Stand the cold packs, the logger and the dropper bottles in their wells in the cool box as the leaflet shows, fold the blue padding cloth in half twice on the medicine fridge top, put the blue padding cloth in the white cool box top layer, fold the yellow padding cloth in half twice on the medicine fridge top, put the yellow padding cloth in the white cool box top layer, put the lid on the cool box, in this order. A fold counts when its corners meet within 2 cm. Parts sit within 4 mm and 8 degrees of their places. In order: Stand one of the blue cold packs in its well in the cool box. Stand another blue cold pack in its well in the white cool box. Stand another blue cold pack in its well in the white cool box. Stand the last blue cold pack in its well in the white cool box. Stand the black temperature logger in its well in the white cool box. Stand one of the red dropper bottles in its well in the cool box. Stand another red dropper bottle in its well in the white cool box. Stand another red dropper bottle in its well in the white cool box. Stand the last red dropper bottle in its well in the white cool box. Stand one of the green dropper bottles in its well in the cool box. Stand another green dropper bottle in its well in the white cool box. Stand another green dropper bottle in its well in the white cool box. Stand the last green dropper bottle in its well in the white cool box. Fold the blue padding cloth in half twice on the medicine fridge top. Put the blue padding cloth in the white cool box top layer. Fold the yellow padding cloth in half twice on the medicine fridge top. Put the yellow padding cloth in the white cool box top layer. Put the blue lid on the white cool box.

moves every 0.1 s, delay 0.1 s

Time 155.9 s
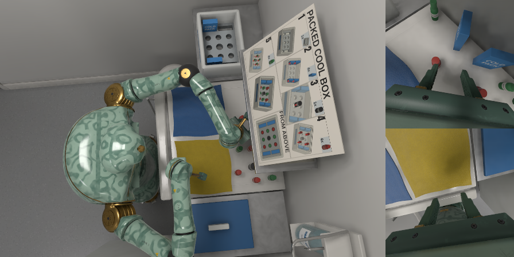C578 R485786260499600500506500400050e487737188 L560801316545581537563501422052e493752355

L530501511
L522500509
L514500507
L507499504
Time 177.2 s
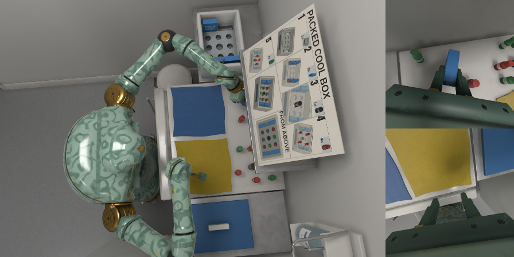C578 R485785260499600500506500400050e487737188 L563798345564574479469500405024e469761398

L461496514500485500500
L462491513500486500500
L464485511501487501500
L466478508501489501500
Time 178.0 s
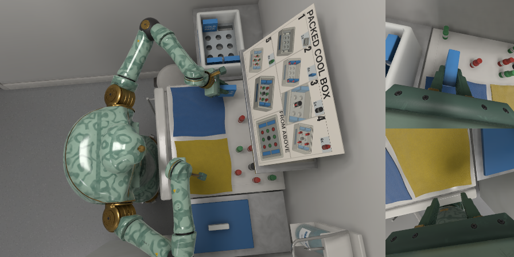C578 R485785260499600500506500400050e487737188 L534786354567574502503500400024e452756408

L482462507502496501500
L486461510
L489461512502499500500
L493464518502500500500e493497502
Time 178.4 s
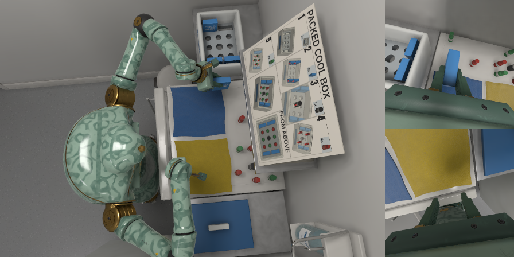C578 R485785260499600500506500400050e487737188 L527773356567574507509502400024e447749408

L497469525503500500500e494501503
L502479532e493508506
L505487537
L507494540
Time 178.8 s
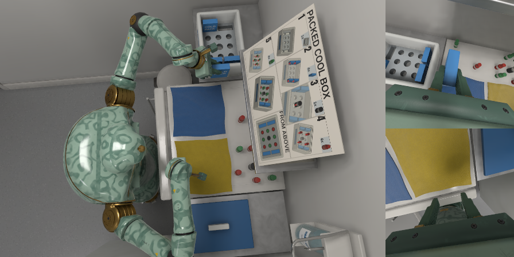C578 R485785260499600500506500400050e487737188 L525759367567574510509505401024e444749409

L508496540500500499500
L507497539
L507498539
L507500539
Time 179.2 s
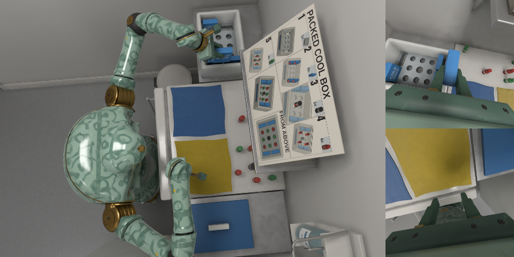C578 R485785260499600500506500400050e487737188 L528757384567574509509504401024e440754412

L507502539
L507504539500500500500
L507505539
L507506539
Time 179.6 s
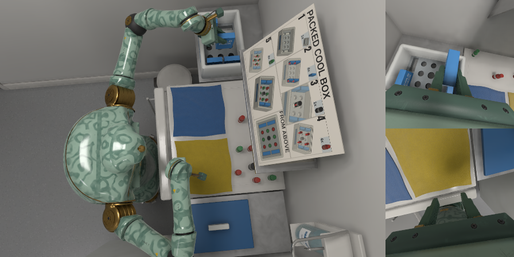C578 R485785260499600500506500400050e487737188 L531759401567574509509504401024e437758414

L507507539
L507507539
L507507538
L508506538500500499500
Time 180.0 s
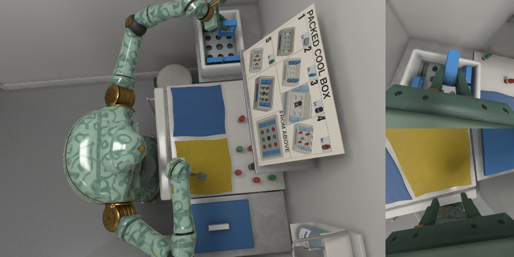C578 R485785260499600500506500400050e487737188 L533762416566574509509504401024e437760414

L508506538e504497498
L507505534
L505504529
L504503521
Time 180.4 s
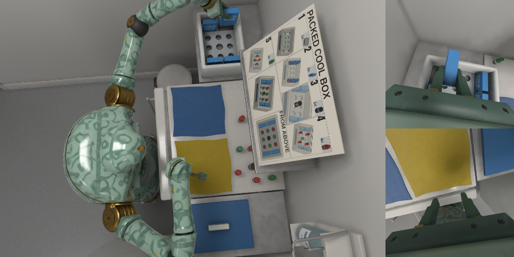C578 R485785260499600500506500400050e487737188 L536765433567574509509504400024e439760414

L503501514
L501499506
hold
hold
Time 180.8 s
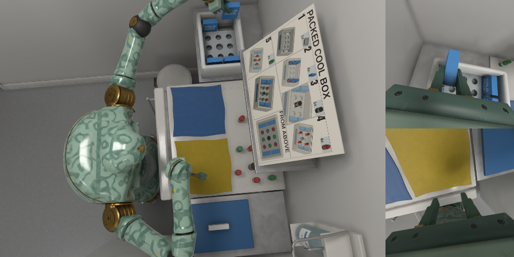C578 R485785260499600500506500400050e487737188 L538767441567574510509504401024e441759413

hold
L499499500
hold
L499502500
L499509500
L499517501
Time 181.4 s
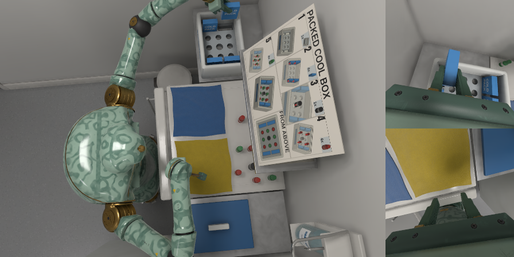C578 R485785260499600500506500400050e487737188 L538767441567574510509505401024e441759413

L499523502
L499527502
L498528503
L498526502
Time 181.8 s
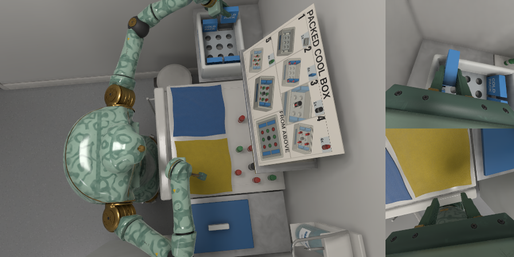C578 R485785260499600500506500400050e487737188 L538775442567574510509505401024e438764415

L498523502
L499518502
L499513501
L499507500
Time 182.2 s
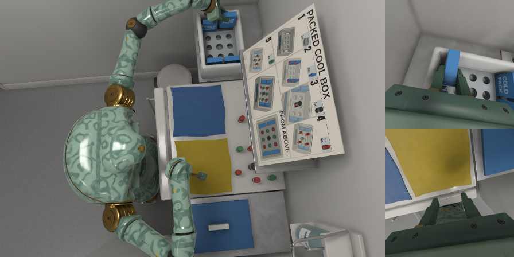C578 R485785260499600500506500400050e487737188 L537787443567574510509505401024e436768416

hold
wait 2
L499499500
L498501500
L498502500
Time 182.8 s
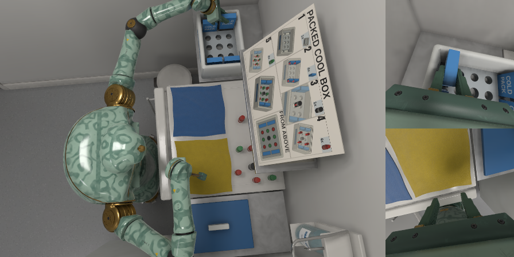C578 R485785260499600500506500400050e487737188 L537789443567574510509505401024e435768416

L498502500
L499502500
L499503500
L499503500
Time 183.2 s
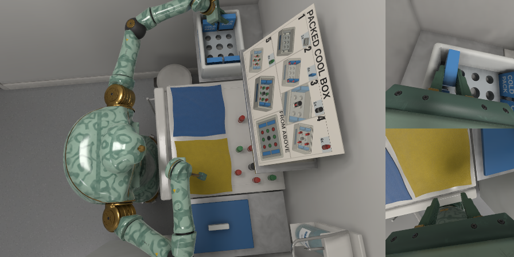C578 R485785260499600500506500400050e487737188 L537790443567574510509505401024e434769416

L499503500
L499502499
L500502499
L500502500
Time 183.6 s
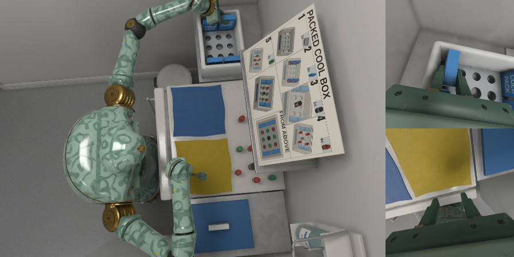C578 R485785260499600500506500400050e487737188 L537792443567574510509505401024e434769416

L499502500
L499502500
L499502500
L499503500
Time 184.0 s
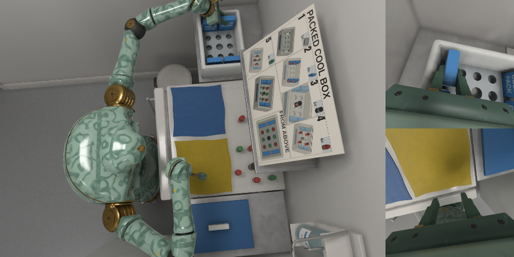C578 R485785260499600500506500400050e487737188 L537794443567574510509505401024e434770416

L499503500
L499502500
L499502499
L499502499
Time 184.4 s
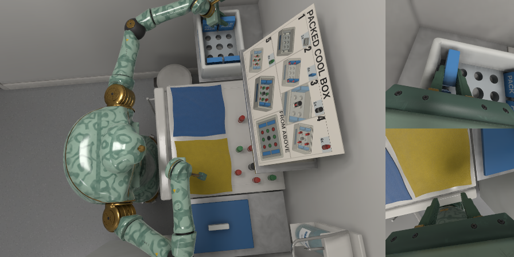C578 R485785260499600500506500400050e487737188 L537795443567574510509505401024e433770416

L499502500
L499502500
L500502500
L500502499
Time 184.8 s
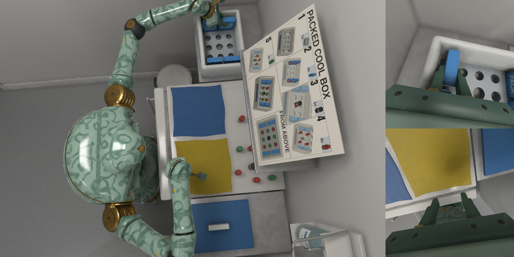C578 R485785260499600500506500400050e487737188 L537797443567574510509505401024e433771416

L499502499
L499502500
L499502500
L499502500
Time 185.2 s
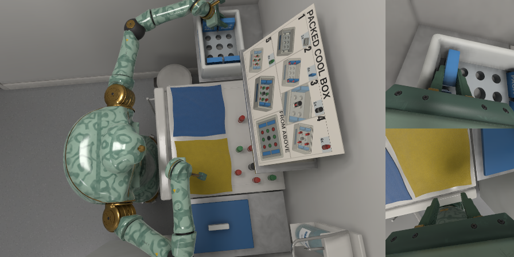C578 R485785260499600500506500400050e487737188 L537798443567574510509505401024e433771416

L499502500
L499501500
hold
L500499500500500500500
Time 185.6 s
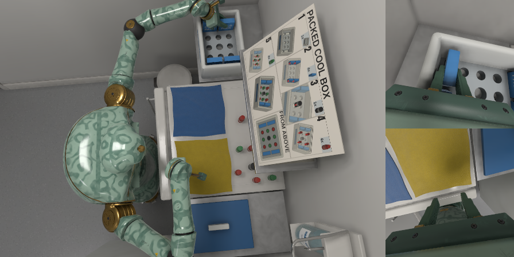C578 R485785260499600500506500400050e487737188 L537799443567573510509505401024e433771417

hold
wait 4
L499499500500500500510
L499500500500499500505
hold
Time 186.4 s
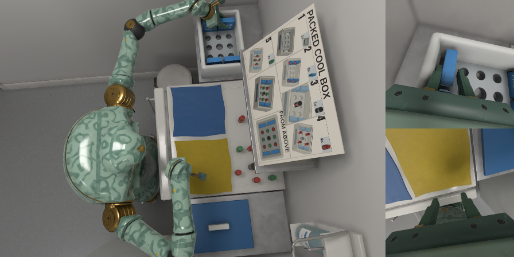C578 R485785260499600500506500400050e487737188 L537799443567574510509505401033e433771417

hold
hold
L500499499
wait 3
L499496500
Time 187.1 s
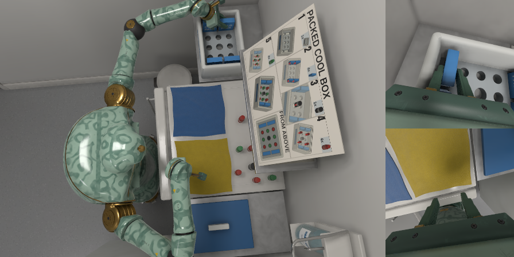C578 R485785260499600500506500400050e487737188 L537799443567574510510505401029e433771417

L499493500
L499490500
L500488500
L500485500
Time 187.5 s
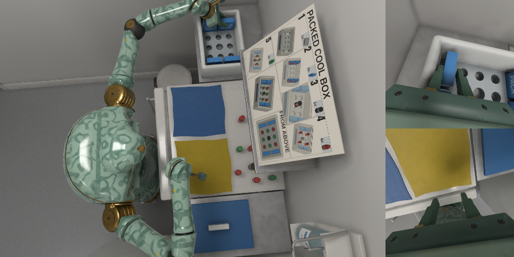C578 R485785260499600500506500400050e487737188 L537796443567574510510504401029e433771416

L499483499
L499482499
L499482500
L500488500
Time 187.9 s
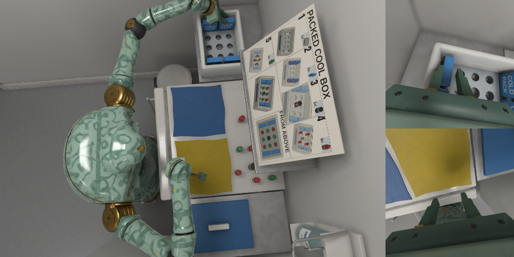C578 R485785260499600500506500400050e487737188 L537790443567574510510504401029e434769416

hold
hold
hold
L498490498
L496480495
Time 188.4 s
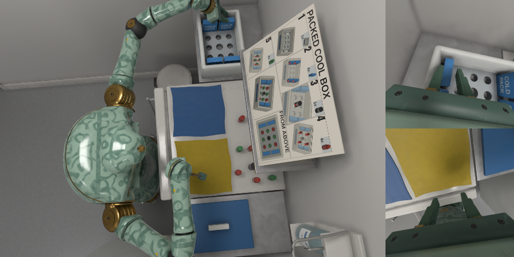C578 R485785260499600500506500400050e487737188 L537787443567574510510505401029e435768416

L493477483500501501500
L490481470499501503500
L489489461499501504500
L489495457499502504500
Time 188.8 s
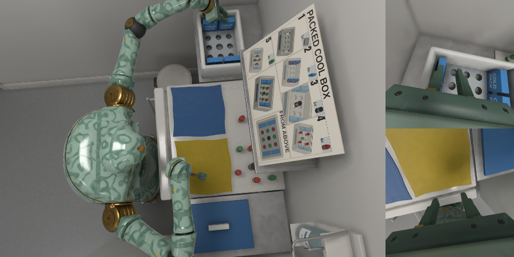C578 R485785260499600500506500400050e487737188 L535780436566575509509504401029e434767416

L489499455498502505500
L488499454498502505500
L489499454498502505500
L489499455498501505505
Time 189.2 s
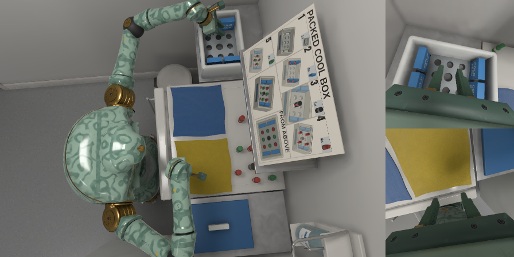C578 R485785260499600500506500400050e487737188 L531778418561579506507503400029e433767416

L489500454498501505500
L489500454499502505509e506493497
L491502454499503505500e509490496
L494503454499503504505
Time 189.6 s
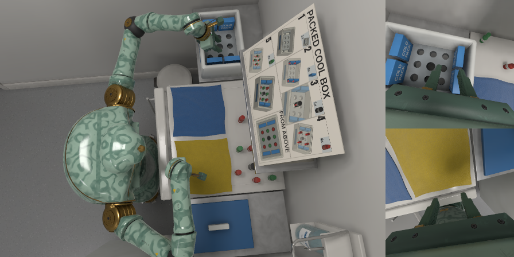C578 R485785260499600500506500400050e487737188 L527778399556583504505501400038e435765416

L497505454499504504500
L498505454500504503505
L499505454500504503500
L499505454500504503504
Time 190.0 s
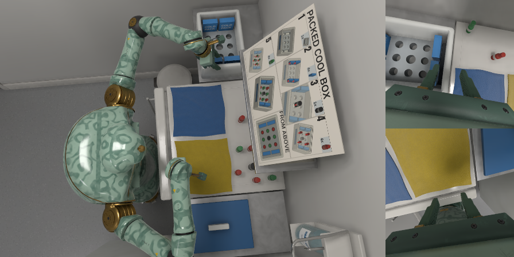C578 R485785260499600500506500400050e487737188 L526780380552585501500501400048e441761413

L500506454500505503500
L500506455500505503500
L500506455499504503500e524488485
L500506455499504502500
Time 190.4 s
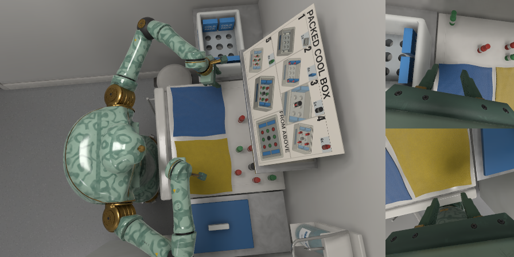C578 R485785260499600500506500400050e487737188 L526782360548588498494501400052e451758409

L501506455500505502500
L502507455500505502500
L505508456500506501500
L507509456500506500500
